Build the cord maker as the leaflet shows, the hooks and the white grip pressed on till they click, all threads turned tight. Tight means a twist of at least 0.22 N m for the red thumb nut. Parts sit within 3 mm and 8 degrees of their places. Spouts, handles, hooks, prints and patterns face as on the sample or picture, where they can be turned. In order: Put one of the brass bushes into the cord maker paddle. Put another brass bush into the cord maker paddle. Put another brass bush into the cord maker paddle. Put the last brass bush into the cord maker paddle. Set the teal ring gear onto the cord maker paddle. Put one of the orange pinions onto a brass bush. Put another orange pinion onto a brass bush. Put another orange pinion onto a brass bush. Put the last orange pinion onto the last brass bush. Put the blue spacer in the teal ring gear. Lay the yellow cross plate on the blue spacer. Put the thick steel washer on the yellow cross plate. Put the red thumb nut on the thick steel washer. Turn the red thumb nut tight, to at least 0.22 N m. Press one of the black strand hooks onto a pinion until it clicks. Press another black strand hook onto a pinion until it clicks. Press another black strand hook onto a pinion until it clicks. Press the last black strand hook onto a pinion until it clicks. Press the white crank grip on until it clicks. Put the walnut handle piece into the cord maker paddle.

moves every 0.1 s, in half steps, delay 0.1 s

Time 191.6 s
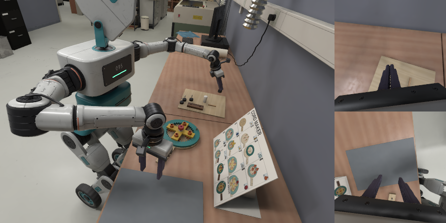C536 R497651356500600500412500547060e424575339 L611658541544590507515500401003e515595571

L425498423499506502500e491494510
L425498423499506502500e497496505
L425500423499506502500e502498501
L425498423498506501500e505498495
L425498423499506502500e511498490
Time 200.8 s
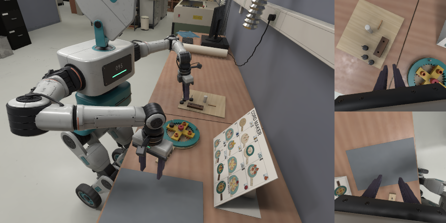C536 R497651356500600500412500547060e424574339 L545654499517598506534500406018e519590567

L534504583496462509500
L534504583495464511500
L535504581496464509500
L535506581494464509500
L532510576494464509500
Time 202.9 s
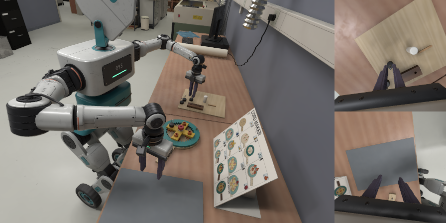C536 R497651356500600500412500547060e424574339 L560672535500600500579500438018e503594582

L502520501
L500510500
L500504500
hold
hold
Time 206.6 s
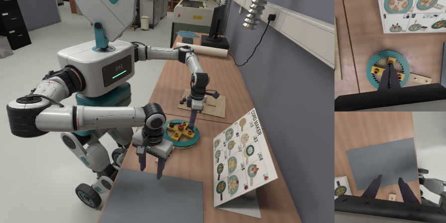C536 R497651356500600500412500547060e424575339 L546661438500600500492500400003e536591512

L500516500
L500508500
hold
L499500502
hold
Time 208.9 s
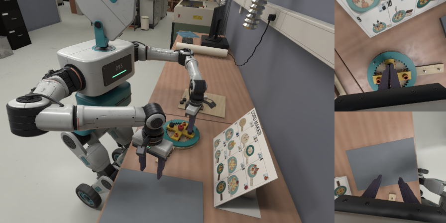C536 R497651356500600500412500547060e424575339 L546668438500600500453500412003e536594512

L499516502
L499524502
L500528500
L501534502
L501538502
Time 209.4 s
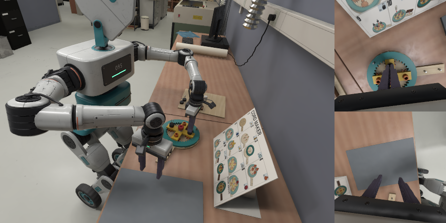C536 R497650356500600500412500547060e424575339 L546668438500600500453500411003e536594512

L501540502
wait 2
L501528502
L501516502
L499508502
L499500502
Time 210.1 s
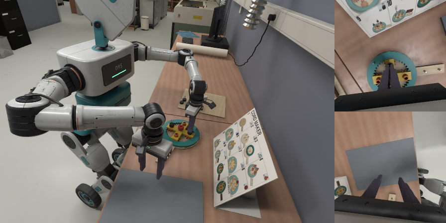C536 R497651356500600500412500547060e424575339 L546668438500600500453500412003e536594512

L499496502
L500492500
L500492500
hold
hold
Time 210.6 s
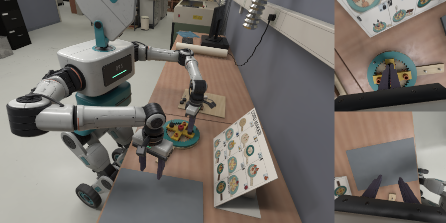C536 R497651356500600500412500547060e424575339 L546668438500600500453500411003e536594512

hold
L501500498
L501506498500502500511
hold
L499504502500500500500
hold
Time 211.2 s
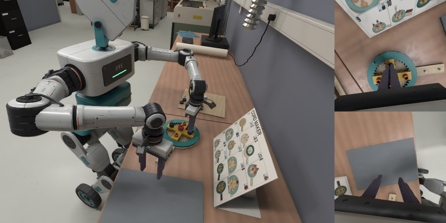C536 R497650356500600500412500547060e424575339 L546668438500600500453500412003e536594512

hold
hold
L500492500
L500480500
L500462500
L499450502500498500504
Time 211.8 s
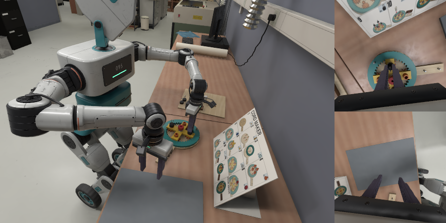C536 R497651356500600500412500547060e424575339 L546666438500600500453500412014e536593512

L499444510500484500500
L500448523500470500500
L502464546500464500500
L501484566499462502500
L502496579499460502500
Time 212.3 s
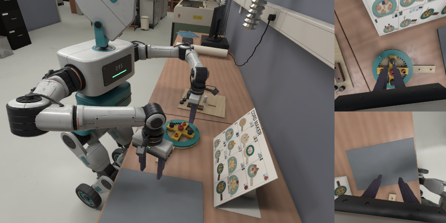C536 R497651356500600500412500547060e424575339 L546654443501600500470500405018e536587518

L501502583502462501500e490494578
L501504585502462501500
L501504585502462501500
L503504585502462501500
L503504585500462500500
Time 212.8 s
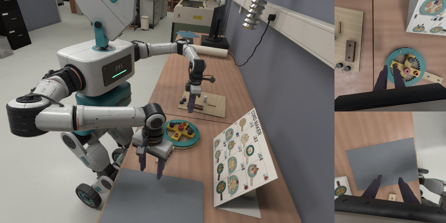C536 R497651356500600500412500547060e424575339 L546653463500600500503500400018e533587540

L503504585500462500500
L503504585501462502500
L501504585501462502500
L501504585500462500500
L500502587500462500500
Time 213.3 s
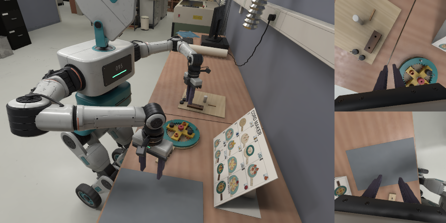C536 R497651356500600500412500547060e424575339 L547654487500600500538500408018e524589561

L503502585502462501500
L503504585502462501500
L503504585502462501500
L503504585500462500500
L501504583500462500500
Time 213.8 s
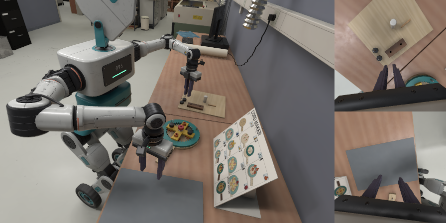C536 R497651356500600500412500547060e424575339 L547655510500600500568500427018e509592577

L500508579502462501500
L502516571502466501500
L501534552500478500500
L500548531500490500500
L501542513
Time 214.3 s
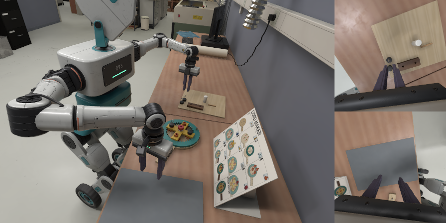C536 R497651356500600500412500547060e424575339 L548658531500600500589500454018e495594586

L501528502
L500514500
L500508500
hold
hold
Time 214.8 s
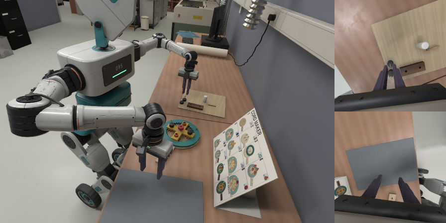C536 R497651356500600500412500547060e424575339 L548666534500600500590500456018e495594587

hold
L501508498500498500500
L499516498
L499526498
L501532498
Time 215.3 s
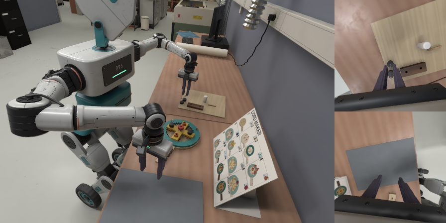C536 R497651356500600500412500547060e424575339 L547669533500600500590500457018e495594587

L500532500
L500528500
L500520500
L500512500
hold
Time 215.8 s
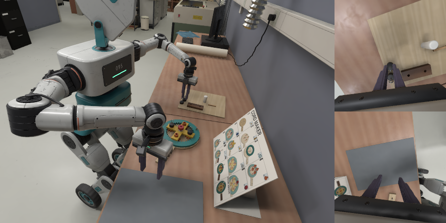C536 R497651356500600500412500547060e424575339 L547676533500600500590500457018e496594586

hold
L500500500500500500482
hold
hold
hold
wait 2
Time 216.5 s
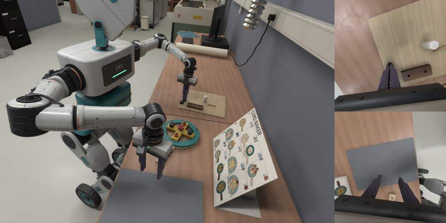C536 R497651356500600500412500547060e424575339 L547677533500600500590500457003e496594586

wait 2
L500482500
L500464500
L500446500
L501436498
L500432485500494500500
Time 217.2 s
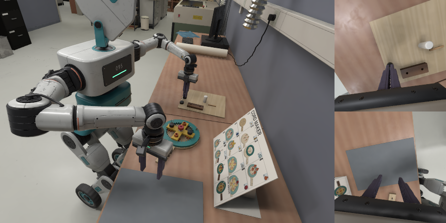C536 R497651356500600500412500547060e424575339 L547670533500600500590500457003e495594587

L496438468500490500500
L494458436502488501500
L491480409499486502500
Re498500499 L490494394500486500500e571486448
L489496390500486500500
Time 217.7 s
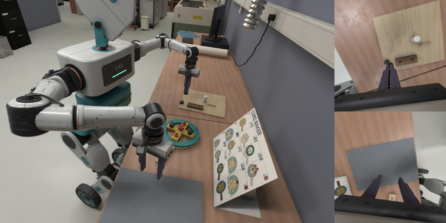C536 R497651356500600500412500547060e424575339 L546656520500600500594500465003e503593582

L490494388498486499500
L488498387498486501500
L489498390498486499500
L488496389498486499500e559486410
L488496389498486499500e551484406
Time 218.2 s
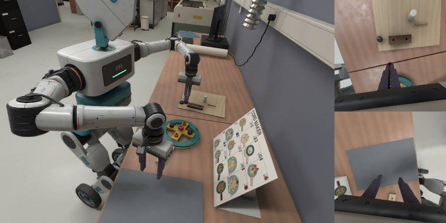C536 R497651356500600500412500547060e424575339 L544656493500600501597500476003e523590562

L489496390498486499500e544486402
L490502394498486499500
L492508405498488499500
L494528434498492499500
L497544464
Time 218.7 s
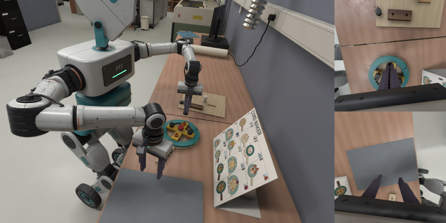C536 R497651356500600500412500547060e424575339 L540656461500600501600500490003e534587536

L499542487
L501530498
L499516502
L499508502
hold
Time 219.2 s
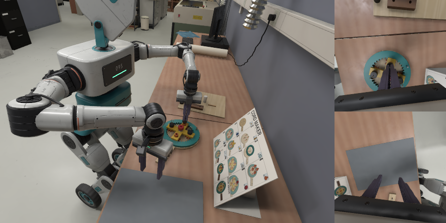C536 R497651356500600500412500547060e424575339 L540665457500600500600500492003e535591531

hold
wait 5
L501502498
L501506498500502500500
L501508498500512500500
L500508500500526500500
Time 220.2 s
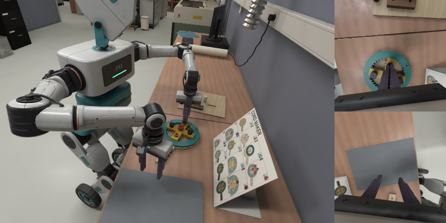C536 R497651356500600500412500547060e424575339 L540665456500600500600500491003e535591531

L500506500500534500500
L500506500500536500500
L500504500500536500500
L500502500500534500500
L500502500500522500500
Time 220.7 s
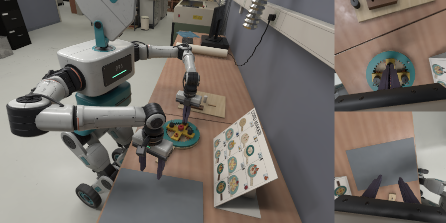C536 R497651356500600500412500547060e424575339 L540667456500600500591500459003e535592531

hold
L500500500
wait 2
L500504500
L500508500500502500500
L499512502
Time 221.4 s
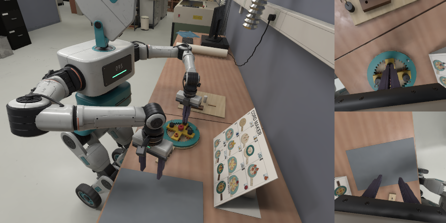C536 R497651356500600500412500547060e424575339 L540668456500600500589500453003e535593531

L500516500
L499522502
L500528500
L499534502
L499538502e501508498
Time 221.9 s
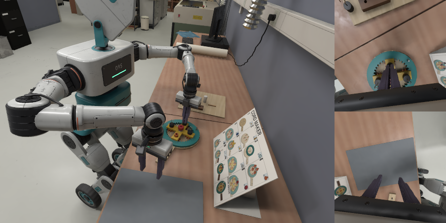C536 R497650356500600500412500547060e424575339 L540668456500600500588499453003e535593531

hold
hold
L499528502
L499516502
L499508502
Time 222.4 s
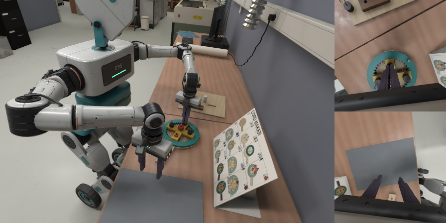C536 R497651356500600500412500547060e424575339 L540668456501600500588499453003e535592531

L499500502
L499496502
L500492500
L498492499
hold
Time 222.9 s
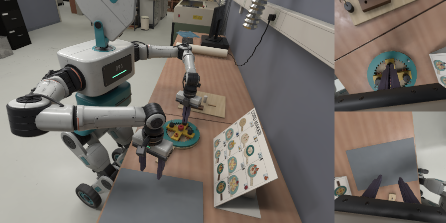C536 R497651356500600500412500547060e424575339 L540668457500600500588500453003e535592531

hold
L501494498500500500500
L501496498
L500500500
L500506500500500500511
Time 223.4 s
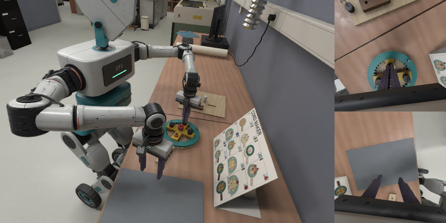C536 R497651356500600500412500547060e424575339 L540668456500600500588500453003e535592531

hold
hold
hold
hold
hold
